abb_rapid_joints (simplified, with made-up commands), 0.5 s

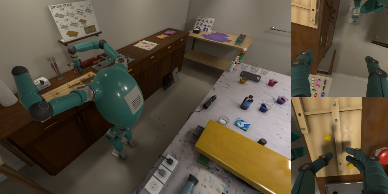R joints 123 52 -75 99 107 -92 89, 474 -53 244, 1 2 -100, 97 -23 0, 31, tips 0 -25 145, 12 24 146, -12 24 146. L joints 97 132 -47 122 -53 104 -155, 276 425 343, 1 0 -100, -100 0 -1, 126, tips 0 75 145, 12 -74 146, -12 -74 147. Torso joints 409. Base. Camera -670 686 1007, 35 -65 -67, -88 -48 0
T_ROB_R: MoveAbsJ [123.2,51.7,-75.5,99.0,106.9,-92.2,88.7], v10, fine, tool0;
T_ROB_R: g_MoveTo 31.1;
T_ROB_R: Set_thumb [0.0,-24.6,145.1];
T_ROB_R: Set_index [11.5,23.8,146.5];
T_ROB_R: Set_middle [-11.5,23.5,146.5];
T_ROB_L: MoveAbsJ [96.8,131.9,-46.5,121.7,-52.8,104.3,-155.3], v10, fine, tool0;
T_ROB_L: g_MoveTo 126.1;
T_ROB_L: Set_thumb [0.0,75.2,145.5];
T_ROB_L: Set_index [11.5,-73.7,146.4];
T_ROB_L: Set_middle [-11.5,-74.0,146.6];
Set_torso [409.5];
Set_base [0.0,0.0,0.0];

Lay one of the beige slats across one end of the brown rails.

T_ROB_R: MoveAbsJ [120.3,47.6,-76.9,98.8,103.0,-88.8,89.5], v100, fine, tool0;
T_ROB_R: g_MoveTo 31.3;
T_ROB_R: Set_thumb [0.0,-24.5,145.1];
T_ROB_R: Set_index [11.5,23.5,146.4];
T_ROB_R: Set_middle [-11.5,23.5,146.4];
T_ROB_L: MoveAbsJ [96.9,132.0,-46.6,121.6,-52.7,104.3,-155.4], v10, fine, tool0;
T_ROB_L: Set_index [11.5,-74.0,146.6];
Set_base [0.0,-0.1,0.0];
